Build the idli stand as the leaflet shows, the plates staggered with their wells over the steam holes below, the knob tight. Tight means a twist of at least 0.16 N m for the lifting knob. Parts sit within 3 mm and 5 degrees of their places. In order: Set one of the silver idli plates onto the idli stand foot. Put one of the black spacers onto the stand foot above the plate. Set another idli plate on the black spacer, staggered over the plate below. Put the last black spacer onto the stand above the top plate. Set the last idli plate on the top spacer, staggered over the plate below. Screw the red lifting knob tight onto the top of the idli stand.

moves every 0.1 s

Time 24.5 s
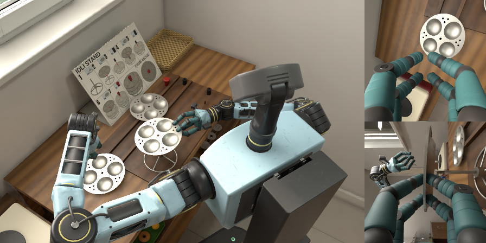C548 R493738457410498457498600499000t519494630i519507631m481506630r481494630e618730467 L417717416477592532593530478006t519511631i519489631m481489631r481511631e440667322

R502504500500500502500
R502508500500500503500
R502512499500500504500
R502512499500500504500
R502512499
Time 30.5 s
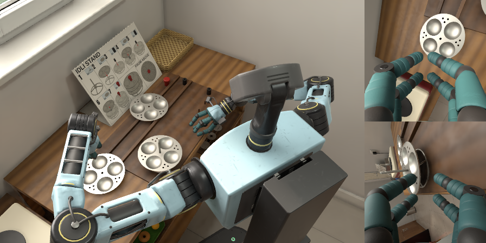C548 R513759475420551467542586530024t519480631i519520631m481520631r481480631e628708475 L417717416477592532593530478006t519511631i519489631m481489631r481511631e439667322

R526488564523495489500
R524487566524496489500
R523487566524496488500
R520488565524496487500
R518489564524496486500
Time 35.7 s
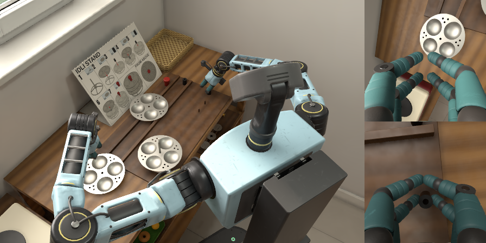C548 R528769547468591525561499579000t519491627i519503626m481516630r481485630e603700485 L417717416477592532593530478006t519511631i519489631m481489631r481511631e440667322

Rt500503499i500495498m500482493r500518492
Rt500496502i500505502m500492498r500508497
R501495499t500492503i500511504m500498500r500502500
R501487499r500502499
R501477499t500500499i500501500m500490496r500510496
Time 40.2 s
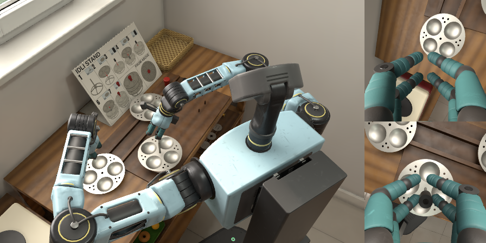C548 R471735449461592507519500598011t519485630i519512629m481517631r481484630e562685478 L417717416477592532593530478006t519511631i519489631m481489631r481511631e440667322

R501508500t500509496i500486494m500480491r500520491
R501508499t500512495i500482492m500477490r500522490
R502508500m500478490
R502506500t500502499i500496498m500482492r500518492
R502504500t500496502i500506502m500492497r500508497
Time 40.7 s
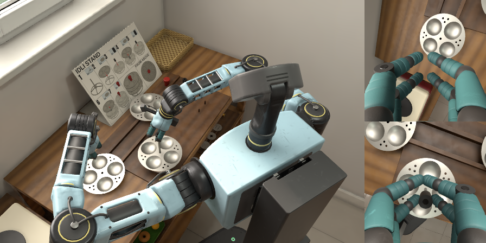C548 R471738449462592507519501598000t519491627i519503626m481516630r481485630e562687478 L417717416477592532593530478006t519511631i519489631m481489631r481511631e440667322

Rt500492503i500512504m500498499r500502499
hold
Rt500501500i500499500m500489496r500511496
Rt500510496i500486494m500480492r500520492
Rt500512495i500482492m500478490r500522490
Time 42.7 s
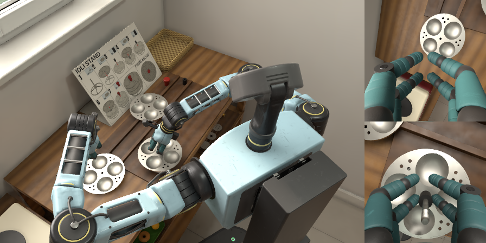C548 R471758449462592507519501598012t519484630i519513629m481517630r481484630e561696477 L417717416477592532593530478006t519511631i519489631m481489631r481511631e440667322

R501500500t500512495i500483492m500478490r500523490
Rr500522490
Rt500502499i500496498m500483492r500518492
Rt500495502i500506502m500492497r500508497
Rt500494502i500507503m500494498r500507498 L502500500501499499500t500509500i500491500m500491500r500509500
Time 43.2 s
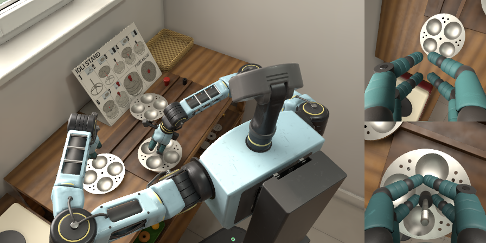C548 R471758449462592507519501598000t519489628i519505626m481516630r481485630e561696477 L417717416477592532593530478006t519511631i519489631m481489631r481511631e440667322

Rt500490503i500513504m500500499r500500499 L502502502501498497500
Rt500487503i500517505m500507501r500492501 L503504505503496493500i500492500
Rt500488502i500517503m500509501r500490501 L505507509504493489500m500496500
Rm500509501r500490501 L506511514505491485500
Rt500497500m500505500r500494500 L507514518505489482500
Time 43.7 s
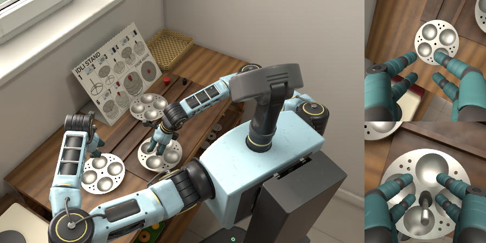C548 R471758449461592507519501598035t519474631i519525631m481525631r481475631e561696477 L418720419486593535597520486024t519520631i519480631m481480631r481520631e438670324

R501496499i500502500r500498500 L508516522506487481500
R501489500 L509518525506486480500
R501478500 L510519528506486479500
R502466500 L511521531505485479500
R502455500 L512523534505485479500
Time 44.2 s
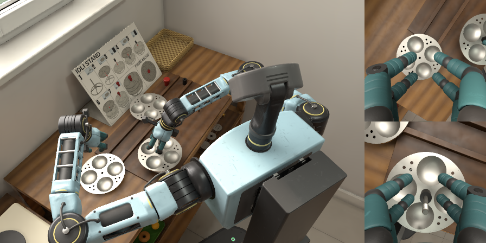C548 R471751449461592507519501598036t519474631i519526631m481526631r481474631e562694477 L422727429505591540600493505024t519520631i519480631m481480631r481520631e431690332

R502448500 L514524537504485480500
R502447500 L515525541504485480500
R502450499 L516526543503485480500
R505457501 L516527545503485480500
R511464505 L516528547503485480500
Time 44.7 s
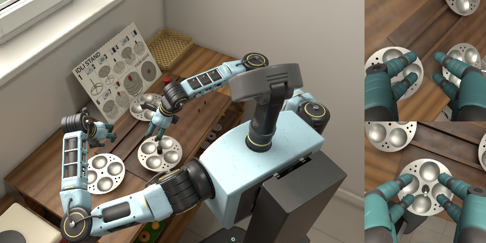C548 R471733450461592507519501598036t519474631i519526631m481526631r481474631e562685478 L427737445521586546591466523024t519520631i519480631m481480631r481520631e431709346

R521469512499499499500 L517530550502485480500
R534471520498498499500 L518531552502484480500
R546472529497498499500 L519532554502484480500
R556473535497498500500 L519533555502484481500
R561476539498498500500 L520534556502484481500
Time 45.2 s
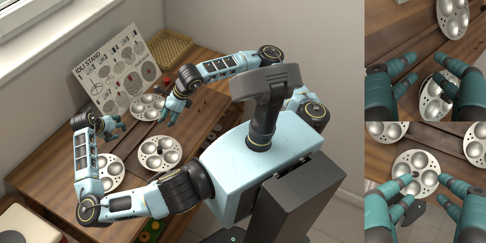C548 R485722458461592504517503598036t519474631i519526631m481526631r481474631e575681483 L434749465534578552572443539024t519520631i519480631m481480631r481520631e435720362

R564480541 L520536557501483481500
R565484542 L520536556501483482500
R566488543499499500500 L519536554501483482500
R567492543 L518533548501484484500
R568495543 L516530540501486486500
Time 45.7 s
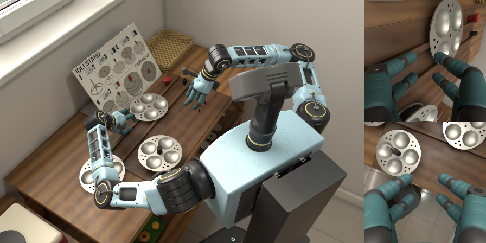C548 R510716474460592502516504599036t519474631i519526631m481526631r481474631e603682487 L442762486541569560546428551024t519520631i519480631m481480631r481520631e444727379

R567498542500500501500 L512524531502489490500
R566501541 L509518522502491493500
R561504537501501502500 L505512514501493495500
R554506532 L503507507
R544507525501502502500 L501503503
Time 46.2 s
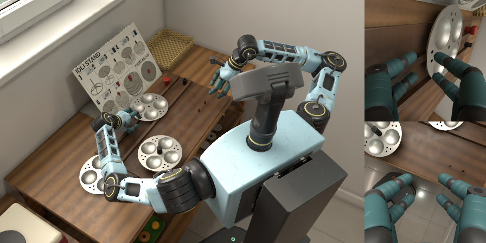C548 R533717488457590503516504599036t519474631i519526631m481526631r481474631e628685479 L445768494541564565534424555024t519520631i519480631m481480631r481520631e449729386

R533507519
R522506512
R512504506501501500500
hold
hold
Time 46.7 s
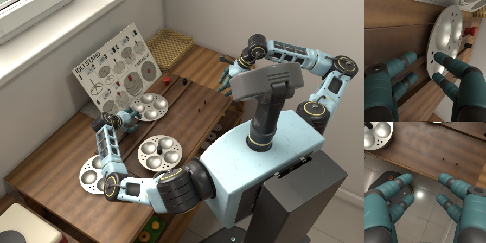C548 R540719493456590504518504598036t519474631i519526631m481526631r481474631e637686474 L445769494540564565534424555024t519520631i519480631m481480631r481520631e449730386

hold
hold
hold
hold
R499500498 L499499498
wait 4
L503502505
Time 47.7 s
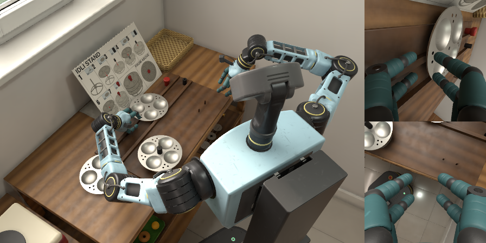C548 R540719493457590505518504598036t519474631i519526631m481526631r481474631e637686474 L444769494540564565534423555024t519520631i519480631m481480631r481520631e449730386

L507505511
L509506516
L510505517
L510502516
L510501515
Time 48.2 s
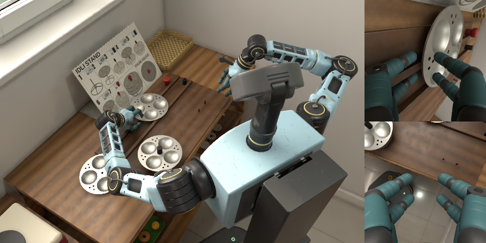C548 R540719493457590505518504598036t519474631i519526631m481526631r481474631e637686474 L447771499541564565534423555024t519520631i519480631m481480631r481520631e452728392

L509500513
L509499512
L506499508
hold
hold
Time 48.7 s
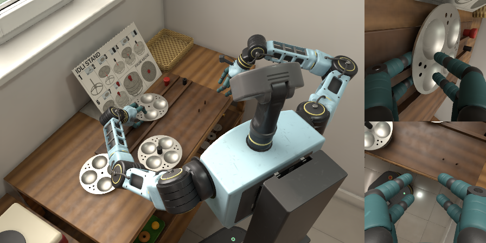C548 R540719493457590505518504598036t519474631i519526631m481526631r481474631e637686474 L450771504540564565534424555024t519520631i519480631m481480631r481520631e454727396

hold
hold
L500497499503500499500t500496500i500505500m500505500r500495500
L500495499505500498500
L500493498507500496500t500496500m500505500r500495500
L500491498508500495500t500496500i500505500m500505500r500495500
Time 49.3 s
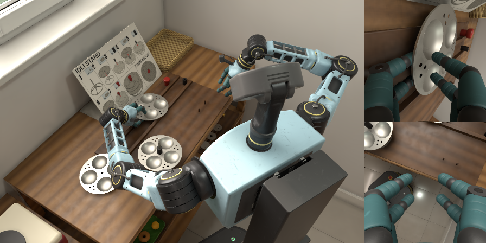C548 R540719493457590505518504598036t519474631i519526631m481526631r481474631e637686474 L450770504541561567533421552017t519516631i519484631m481484631r481516631e454728395

L500490498509500494500t500496500i500505500m500505500r500495500
L500489498510500494500t500496500i500505500m500499500r500495500
L500489498511500494500t500495500i500505500m500499500r500495500
L500488498511500494500t500496500i500503500r500495500
L500489498511500494500t500495500i500500499r500495500
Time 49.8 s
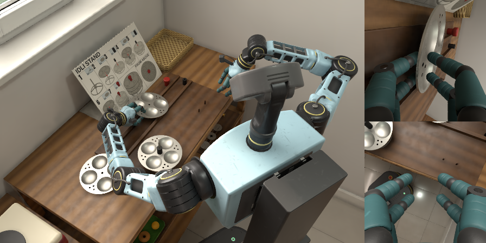C548 R540719493457590505518504598036t519474631i519526631m481526631r481474631e637686474 L450766504546549574526413542005t519510631i519488632m481485631r481509631e454730392

L500489498511500494500t500495501i500499500r500495500
L499490498510500494500t500495500
L499491497509500495500t500496497i500511496m500510496r500492496
L499491498508500495500t500489492i500524488m500523489r500481488
L500492498508500496500t500482487i500535478m500533480r500471478
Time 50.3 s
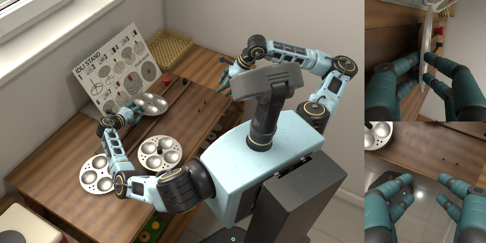C548 R540719493457590505518504598036t519474631i519526631m481526631r481474631e637686474 L450762504549536579519407530000t519505630i519490631m481488630r481502630e456733391

L500493497508500495500t500480487i500533478m500532480r500471477
L499493495508500495500
L497491493511500493500t500481488
L496489491514500492500
L495489490515500491500
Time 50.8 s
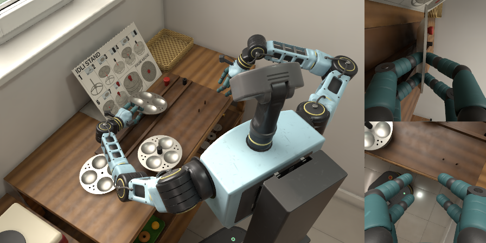C548 R540719493457590505518504598036t519474631i519526631m481526631r481474631e637686474 L449759503551525582513403521000t518504629i519492630m481489630r481502629e457734390

L495489489515499491500
L494489484512499493500
L493489476509499495500e505514483
L491485463506498497500
L492479450504498498500
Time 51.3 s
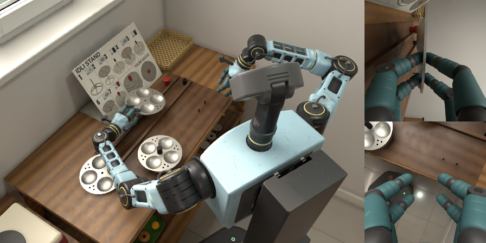C548 R540719493457590505518504598036t519474631i519526631m481526631r481474631e637686474 L447755496551506586504400505000t518504629i519492630m481489630r481502629e459739385

L495473441503498498500
L501468435503498498500
L507467434503498498500
L513467433
L518469433503499499500e515505434
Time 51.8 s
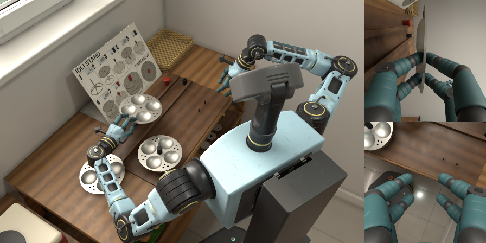C548 R540719493457590505518504598036t519474631i519526631m481526631r481474631e637686474 L446744473547503588502400503000t518504629i519492630m481489630r481502629e460746359

L522472433503499499500
L527477433503499499500
L530483434503499499500
L533490437503499498500
L534497441
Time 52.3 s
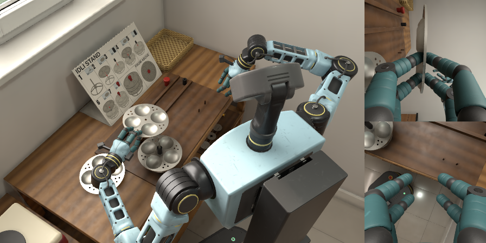C548 R540719492457590505518504598036t519474631i519526631m481526631r481474631e637686474 L455736448545501589501400500000t518504629i519492630m481489630r481502629e469745334

L533503449
L529506458502500499500
L523508469
L517507478
L511505486
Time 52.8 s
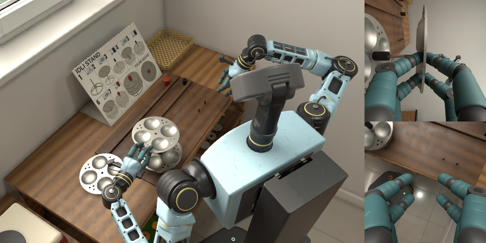C548 R540719493457590505518504598036t519474631i519526631m481526631r481474631e636686474 L465738432544499590500400499000t518504629i519492630m481489630r481502629e484742320

hold
hold
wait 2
R501499499 Lt500482489i500532478r500471477
hold
L501502500500500499500
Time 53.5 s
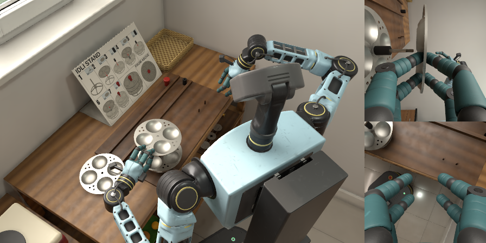C548 R540719493457590505518504598036t519474631i519526631m481526631r481474631e637686474 L466738431544499590500400499000t518504629i519492630m481489630r481502629e485741318

L501506501499500497500
L501509503498501495500
L501511503498501494500
L501512502498501495500
L501512501
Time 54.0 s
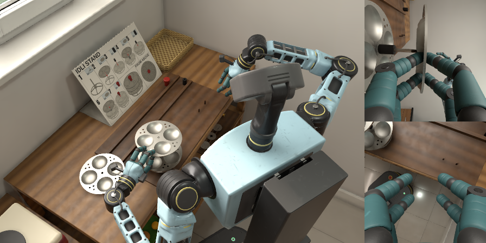C548 R540719493457590505518504598036t519474631i519526631m481526631r481474631e637686474 L466742432545498589495400501000t518504629i519492630m481489630r481502629e485742319

L501511500
L501510500
L500508499
hold
hold
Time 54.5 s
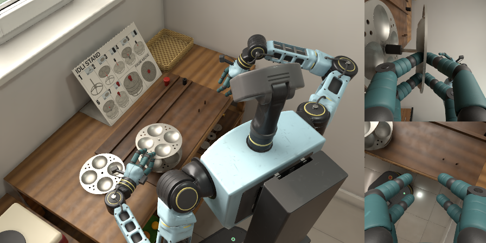C548 R540719493457590505518504598036t519474631i519526631m481526631r481474631e637686474 L467746432545499589493400502000t518504629i519492630m481489630r481502629e486743320

hold
hold
L501506499499500500500
L501513499
L501520499498500501500
L500523500497500502500
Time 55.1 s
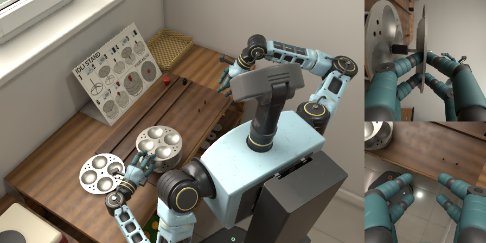C548 R540719493457590505518504598036t519474631i519526631m481526631r481474631e637686474 L467750432545500589494400503000t518504629i519492630m481489630r481502629e486743320

L500522500497500502500
L500519499
L500512499498500501500
hold
L501502499
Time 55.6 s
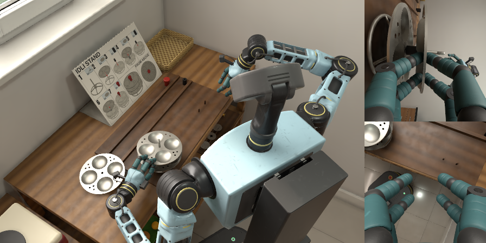C548 R540719493457590505518504598036t519474631i519526631m481526631r481474631e637686474 L466756432545504589496400506000t518504629i519492630m481489630r481502629e486743321

hold
hold
hold
R503501501500503500500t500498500i500502500m500502500r500498500 L500500499t500486493i500525485m500524487r500476484
R505504504500506499500 Lt500495498i500509496m500509497r500491496
R510507508500510499500 Lt500501500i500499500m500499500r500501500
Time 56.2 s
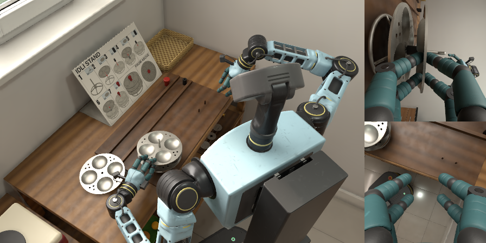C548 R541720493457590506521504598039t519472631i519527631m481527631r481473631e637686474 L467756432545504589496400507000t518505630i519491630m481489630r481503630e486743321

R514510512501513499500 Lt500503500i500497500m500497500r500503500
R517512515501515499500 L501499500498500502500t500505500i500495500m500495500r500505500
R517512515501514499500 L501499500496500504500t500513500i500489500m500488500r500516500
R515510514501512499500 L501500500492500507500t500512501m500489501
R511508511501509499500 L501500500489501509500
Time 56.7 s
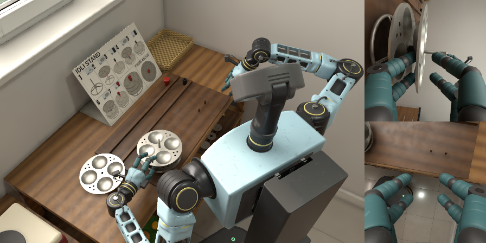C548 R546724498460590513536503593040t519472631i519528631m481528631r481472631e641687471 L467756432545508589499400510019t518517630i519482631m481479630r481515631e484742320

L500500500487501510500m500499501
R504502503500503499500 L500500500487501510500i500500501m500503500e480489492
L499501497489501509500m500504500
L497500493491501508500r500500501
L494500486i500501500
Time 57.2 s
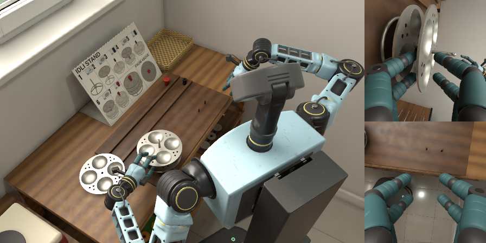C548 R548725501461591515541502591040t519472631i519528631m481528631r481472631e641687470 L466757431544529585512404526024t518520631i519480631m481480631r481520631e477738317

L491499480
L489497476498500501500
L488495474497500501500
L487489473495500502500
L487484473494500504500
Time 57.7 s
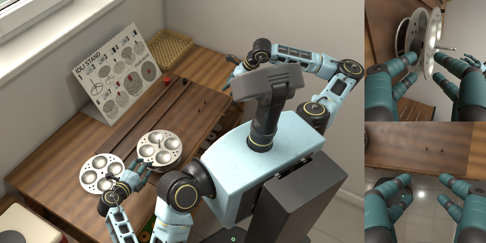C548 R548725500461591515541502591040t519472631i519528631m481528631r481472631e641687470 L462755423543534584515406530024t518520631i519480631m481480631r481520631e478734312

L489483477493500504500
L492485482494500503500
L496490489496501502500
hold
hold
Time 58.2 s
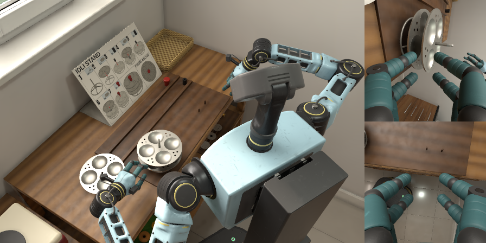C548 R548725500461591515541502591040t519472631i519528631m481528631r481472631e641687470 L459751417542541581519409536024t518520631i519480631m481480631r481520631e477729308

hold
hold
B500498502
B499494510
R501500499 B499487521
B499479532
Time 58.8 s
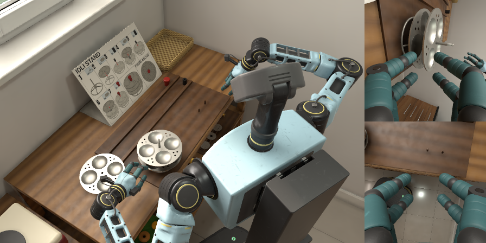C548 R546725501461591514538502592040t519472631i519528631m481528631r481472631e641687474 L459751415540541582518409537024t518520631i519480631m481480631r481520631e480729307

B499472543
B498466553
B498461562
B499456569
B499452575
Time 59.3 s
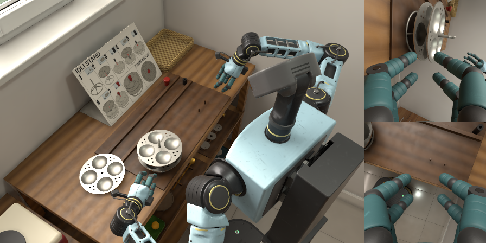C548 R537725506459591506520502598040t519472631i519528631m481528631r481472631e635687498 L469751405523541588510409539024t518520631i519480631m481480631r481520631e510729303

B499449580
B499447583
B500445585
B500445584
B499447583
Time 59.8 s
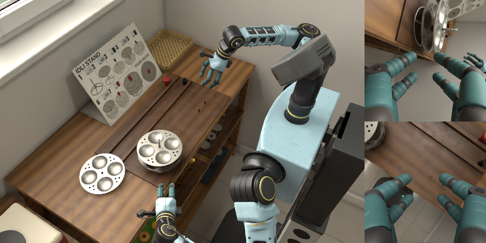C548 R522725511459591494491502600040t519472631i519528631m481528631r481472631e618687531 L486751394497541591499409541024t518520631i519480631m481480631r481520631e555729308

B499449579
B499452575
B499456568
B499462561
B499467552
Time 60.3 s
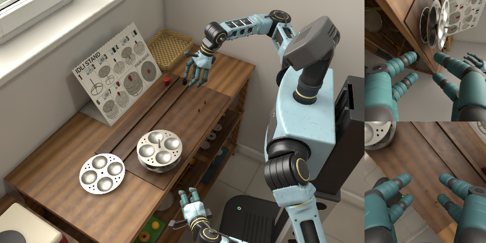C548 R508725511462591484466502594040t519472631i519528631m481528631r481472631e596687554 L502751389474541587488409539024t518520631i519480631m481480631r481520631e591729323

L500500498 B499473542
B499480531
B499488520
hold
hold
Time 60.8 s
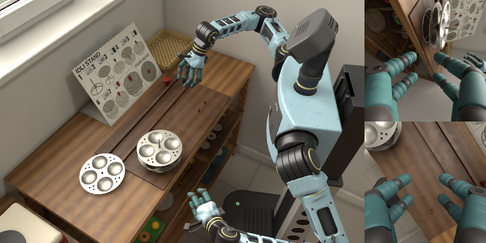C548 R502725510463591480456502590040t519472631i519528631m481528631r481472631e585687562 L509751388465541584484409538024t518520631i519480631m481480631r481520631e604729331

hold
hold
hold
hold
R500503507500503500500
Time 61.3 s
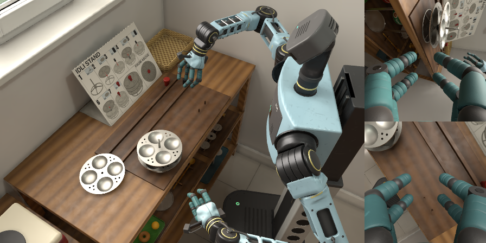C548 R502725510463591480457502590040t519472631i519528631m481528631r481472631e586687562 L509751388465541584484409538024t518520631i519480631m481480631r481520631e604729331

R498507515500507501500
R496514527501512501500
R496520539501517502500
R497525549501521502500
R498528555501524502500
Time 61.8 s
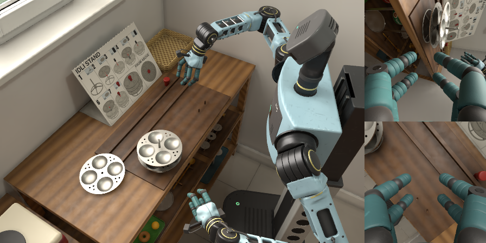C548 R501730518460591485468502595040t519472631i519528631m481528631r481472631e590688562 L509751388465541584484409538024t518520631i519480631m481480631r481520631e604729331

R499529559501526502500
R501531560501527502500
R502532560501527502500
R502533559501527502500
R502535557501527502500
